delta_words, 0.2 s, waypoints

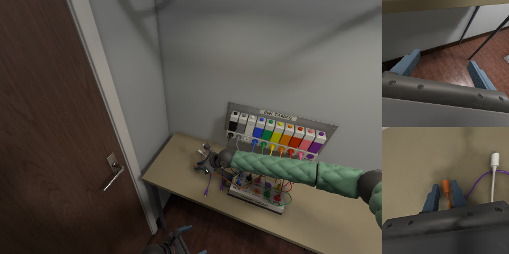R 39 802 612, -61 71 34, 48 0 88, 26. L 21 860 273, 74 50 45, 52 0 -85, 100. Base. Camera 1673, 0 65 76, 100 0 0

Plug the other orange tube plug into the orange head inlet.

R down 3 away 1 tipaway 0 L right 0 B500500500
